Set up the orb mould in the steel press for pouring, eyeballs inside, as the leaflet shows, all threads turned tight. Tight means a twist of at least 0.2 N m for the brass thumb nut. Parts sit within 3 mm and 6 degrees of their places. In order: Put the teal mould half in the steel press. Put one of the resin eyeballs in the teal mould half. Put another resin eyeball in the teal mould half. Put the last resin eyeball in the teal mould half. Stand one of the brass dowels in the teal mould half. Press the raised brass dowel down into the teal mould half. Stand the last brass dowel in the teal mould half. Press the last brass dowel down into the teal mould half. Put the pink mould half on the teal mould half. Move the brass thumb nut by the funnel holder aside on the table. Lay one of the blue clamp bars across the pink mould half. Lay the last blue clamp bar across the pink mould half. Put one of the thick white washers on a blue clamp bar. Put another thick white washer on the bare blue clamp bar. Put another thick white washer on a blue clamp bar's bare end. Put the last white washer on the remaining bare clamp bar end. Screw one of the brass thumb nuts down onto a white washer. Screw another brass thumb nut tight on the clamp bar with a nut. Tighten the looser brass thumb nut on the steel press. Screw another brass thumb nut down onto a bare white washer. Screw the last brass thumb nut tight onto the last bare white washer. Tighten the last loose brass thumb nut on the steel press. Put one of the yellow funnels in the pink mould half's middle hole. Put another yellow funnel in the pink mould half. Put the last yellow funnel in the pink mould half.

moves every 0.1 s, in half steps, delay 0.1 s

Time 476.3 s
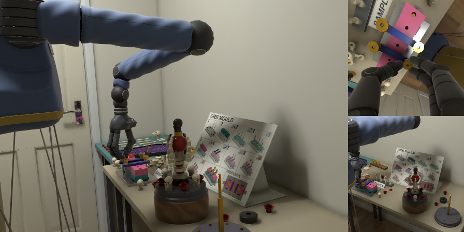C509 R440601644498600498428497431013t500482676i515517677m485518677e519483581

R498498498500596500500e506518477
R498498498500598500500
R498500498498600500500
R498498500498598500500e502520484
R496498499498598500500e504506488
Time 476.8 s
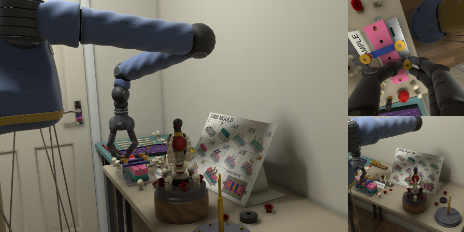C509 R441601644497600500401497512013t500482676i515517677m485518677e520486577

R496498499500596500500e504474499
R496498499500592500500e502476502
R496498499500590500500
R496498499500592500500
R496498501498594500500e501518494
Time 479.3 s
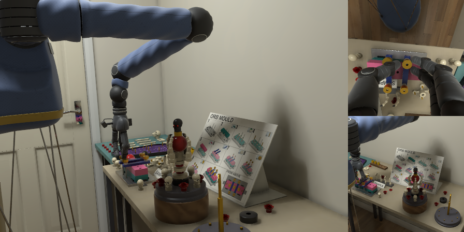C509 R440601643499600502452498588026t500475676i515523678m485523678e519472583

R499498504502406500500e499472504
R499498504500402500500
R497498504500402500500
R497498504500402500500e494478513
R497498504502402500500
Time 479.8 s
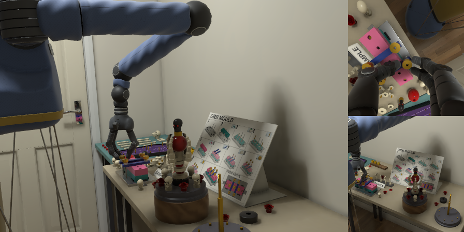C509 R440601644497600500400497509026t500475676i515523678m485523678e518465587

R499498504502404500500e492472515
R497498504500402500500
R495498505500402500500
R495498503502398500500e484470526
R496498501502396500500
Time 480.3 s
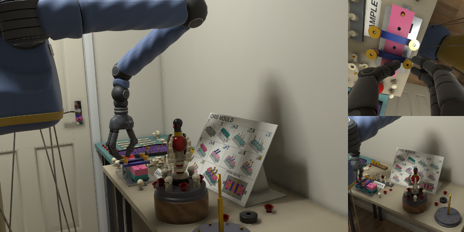C509 R440601644498600498425497434026t500475676i515523678m485523678e516459591

R495496503502398500500
R494498501500398500500
R494498501500398498500e484470526
R494498501502398498500
R494498501502396500500e483468522
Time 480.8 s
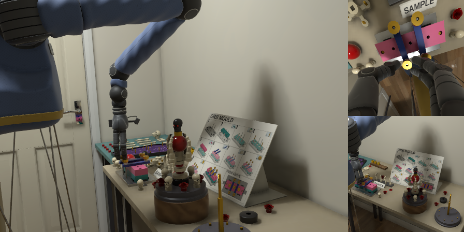C509 R440601645501600497509497400026t500475676i515523678m485523678e511451599

R494498499500396500500
R496498499500398500500
R494500497500400500500e485474516
R496498497502400500500
R496498497500402500500
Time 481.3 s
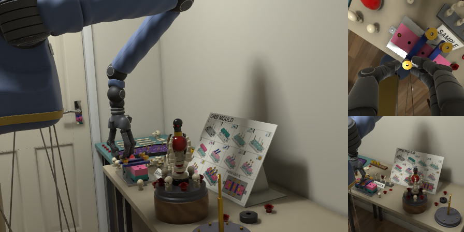C509 R439601644502600499586497449026t500475676i515523678m485523678e506443605

R496498497500402500500e488474510
R498498500500402500500
R498500498502402500500
R498502498502412500500t500505500i500495500m500495500
R500500498500428500500e517516480
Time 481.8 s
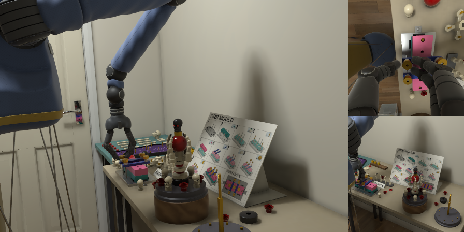C509 R439601644503600501593497536026t500475676i515523678m485523678e502436609

R498498500500450500500i500495500m500495500
R498498500500474500500t500505500i500495500m500495500e512514486
Rt500501500i500499500m500499500
R496498501500502500500t500505498i500496498m500497498
R496498501500514500500t500509496i500493497m500493497
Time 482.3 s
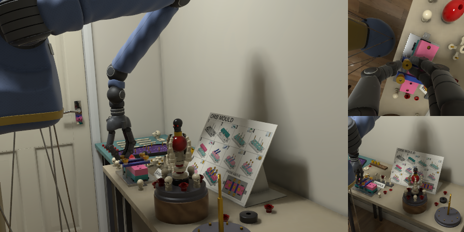C509 R439601643502600502578497563016t500480677i515518679m485518679e504438606

R496500501500534500500t500511495i500491496m500492496
R498498502500556500500t500511496i500491497m500491497
R497498504498578500500
R497498504498592500500e509522491
R497498506498598500500m500493498
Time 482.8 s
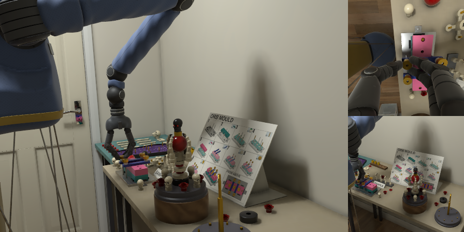C509 R439601644502600500598498519013t500482676i515517678m485516677e506442605

R497498506500598500500
R499498504500600500500e515528482
R499498504498600500500
R499498504498600500500
R499498504498602498500e517528478
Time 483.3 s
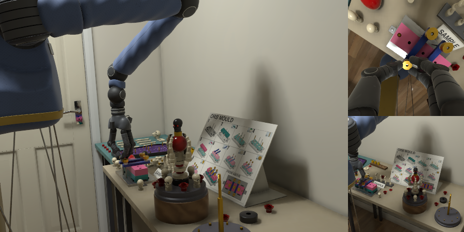C509 R439601644501600498576498435013t500482676i515517678m485517677e509449602

R501498504498604498500
R502498502498604500500e514528478
R502498502500602500500
R502498500500602498500
R502498500500602498500e516528472
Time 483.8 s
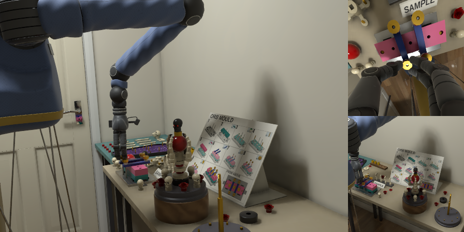C509 R440601645499600497491497400013t500482676i515517678m485517678e513456596

R502498500498604500500
R500498500498604500500
R500498500498602500500
R500498498500600500500e515528470
R500498498500600500500
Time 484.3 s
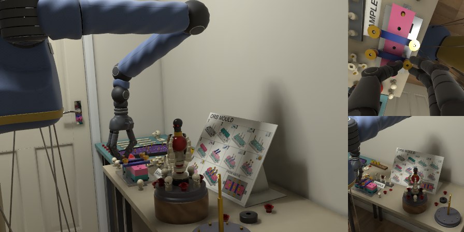C509 R440601644497600498414497449013t500482676i515517678m485517678e517465589

R498498498498600500500
R498498498498598500500e507524479
R498498500498596498500
R496498499498592498500e505506493
R496498499500592500500e503498492
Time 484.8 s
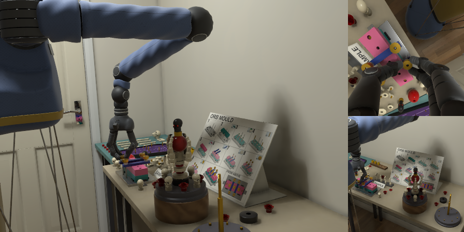C509 R441601643498600501406498535013t500482676i515517678m485517678e519471583

R496498499500594500500
R496498499500594500500
R496498499498594500500e504524488
R496498501498594500500
R494498501498594500500e501516496
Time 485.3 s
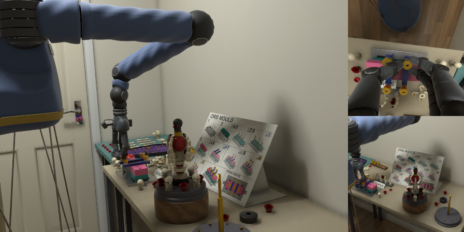C509 R440602643499600502474498597013t500482676i515517678m485517678e520476582

R494498501500594500500
R496498501500588500500
R496498501500570500500
R496498501498550498500t500506498i500495498m500496499e499506504
R497498504498526498500t500501500i500499500m500499500
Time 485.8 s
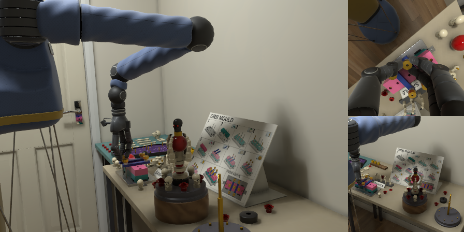C509 R439602643501600503539497592013t500482676i515517678m485517678e520480581

R498498502500512500500t500499500i500501500m500501500
R498498502t500498500i500503500m500503500
R498498502500500500500t500497500i500504500m500504500
Rt500496500i500504500m500504500
hold
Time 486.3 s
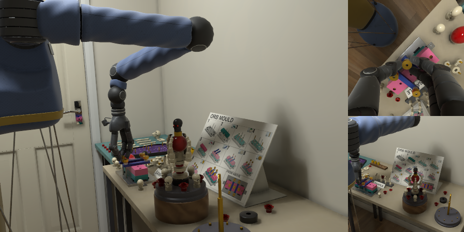C509 R439601643501600502547497588019t500478677i515520678m485520678e519480582

Ri500503500m500503500
R496498499500498500500
R498498500500482500500t500499500
R500498500500458500500
R500498500500434500500e503486494
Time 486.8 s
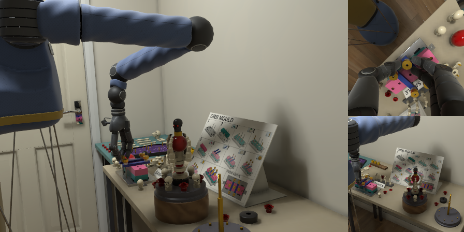C509 R439601643501600502538497592025t500476677i515523678m485523678e519480582

R500496500500416500500
R500496500500406500500e503478496
R500496502502404500500
R502496502502406500500e503478494
R502498502500406500500
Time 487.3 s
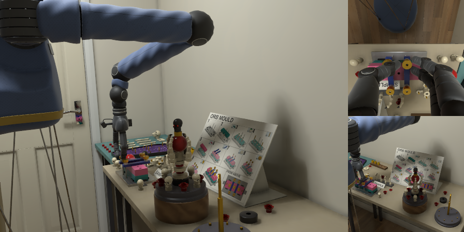C509 R440601643498600502452497588025t500475676i515524678m485523678e520474582

R500498502500406498500
R499498504502402500500
R497498504500402500500e498474510
R499498504500402500500
R497498506500400500500e493468517
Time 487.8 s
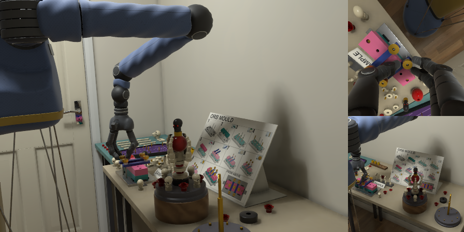C509 R441601644498600500402498518026t500475676i515524678m485523678e519468585

R497500504502402500500
R497498504502400500500e491472517
R495498503500400500500
R495498503500400500500
R495498505502402500500e486470524
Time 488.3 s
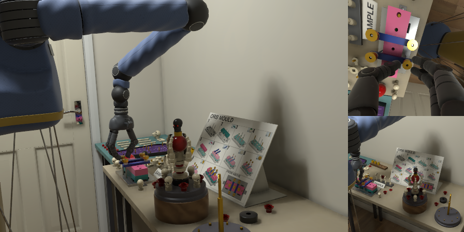C509 R440601644498600498425497434026t500475676i515524678m485523678e516461591

R495498503502400500500
R496498501502396498500
R494498501500396500500
R494498501500398500500e484468524
R494498501500396500500
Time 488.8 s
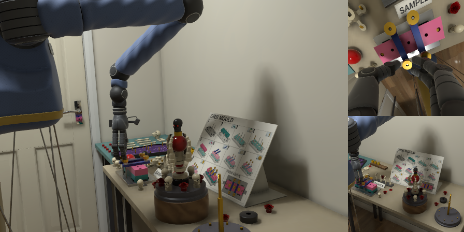C509 R440601645500600497500497400026t500475676i515524678m485523678e513454597

R494496499502396500500
R494498499502394500500e485472518
R496498497502396500500
R496498499500400500500
R496498497500400500500e486472514
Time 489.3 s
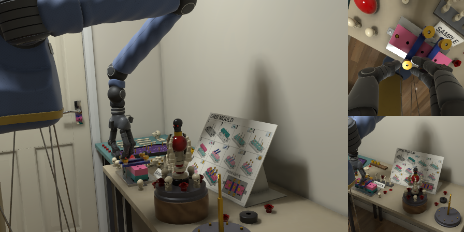C509 R439601644502600499581497442026t500475676i515524678m485523678e508446603

R496498497502400500500
R496498497502402500500
R496500497500400500500
R498502498500404500500t500503500i500497500m500497500
R500502498500420500500t500505500i500495500m500495500e510508487
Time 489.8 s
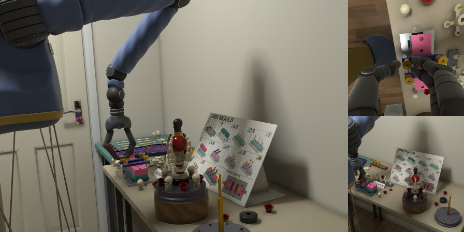C509 R439601644503600501596497529026t500475677i515524678m485523678e504439607

R498498500500442500500e520522477
R498498500500464500500t500505500i500495500m500495500
R498498500500482500500t500501500i500499500m500499500
R498498502500498500500t500504498i500497499m500497499
R498498502500508500500t500509496i500493497m500494497
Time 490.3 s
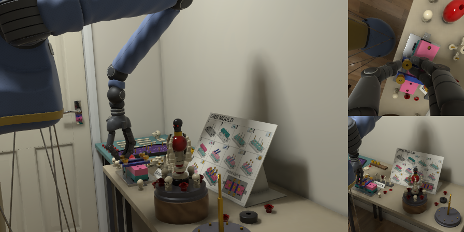C509 R439601643502600501578498563018t500479677i515520678m485519678e506441605

R496498501500528500500t500512495i500491496m500492497
R496498501500548500500t500511496
R497498504500570500500t500509497i500493498m500493498
R497498504498588500500t500510497i500492498m500492498
R497498504498598500500t500511496m500492497e507522493
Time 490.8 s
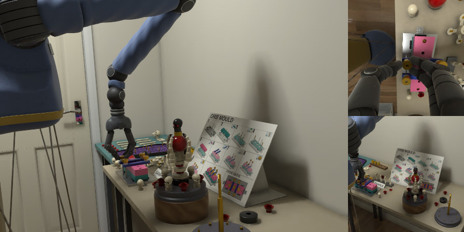C509 R439602644502600500598498518015t500481676i515518678m485518678e508445603

R497498506498600498500i500492497
R497498506498600498500
R499498504500598500500
R499498504500600500500
R499498504498600500500e515524480
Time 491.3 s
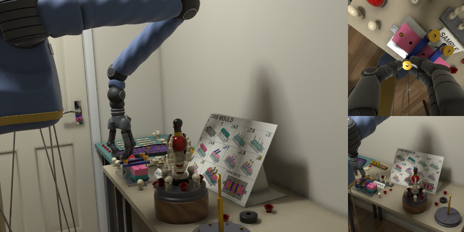C509 R439602644502600499580498440015t500481676i515518678m485518678e510451601

R501498504498602500500
R501498504498602498500
R502498502498604498500
R502498500500604500500e514530472
R502498500500604500500
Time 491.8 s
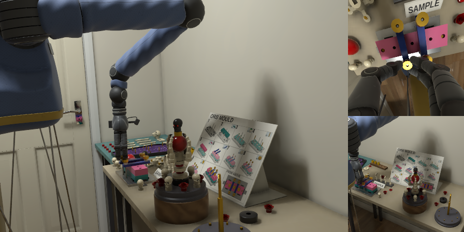C509 R440602645500600497499497400015t500481676i515518678m485519678e514459595

R502498500498604500500
R500498500498604500500
R500498500498604498500
R500498498498600498500
R498498498500600500500e510516475
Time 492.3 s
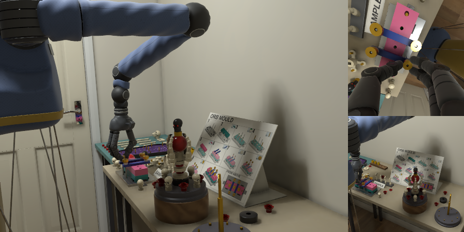C509 R440602644498600498418497443015t500482676i515519678m485519678e518467588

R498498498500600500500
R498498498498600500500
R496496497498598500500e506510485
R496498499500592500500e503500490
R496498499500590500500
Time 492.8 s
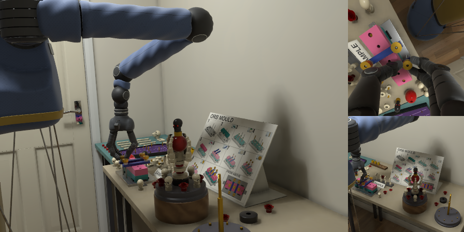C509 R441602643498600501404497529015t500482676i515519678m485519678e519472583

R496496499498592500500
R496498499498596500500e506522485
R496498499500594500500
R494498501500594500500
R494496501498594500500e503518492
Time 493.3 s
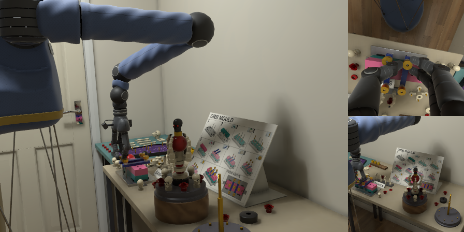C509 R440602643499600503459497591015t500481676i515519678m485519678e520476581

R496498501498596500500
R495498503498594500500e500512498
R495496503500576500500e497492506
R495498503500558498500t500508497i500493498m500493498
R498498502500536498500t500503499i500498499m500498499
